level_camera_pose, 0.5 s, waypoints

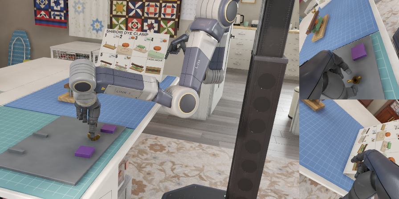R 163 271 1504, 0 100 0, -96 0 28, 72, tips 15 -12 123, 15 105 124, 6 43 75, -9 41 66, -21 39 60. L -153 392 801, 0 100 -1, 8 0 -100, 16, tips 15 -25 124, 15 -69 125, 6 -43 74, -10 -41 66, -22 -39 59. Base. Camera 435, 2 32 95, 100 -6 0
R541568626500600500404500528072t500500500i500500500m500500500r500500500l500500500 L462598450500600499508500400016t500500500i500500500m500500500r500500500l500500500 B500500500

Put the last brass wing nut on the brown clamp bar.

Ri500500501m500501500 L462602451500600499508499400016m501500500
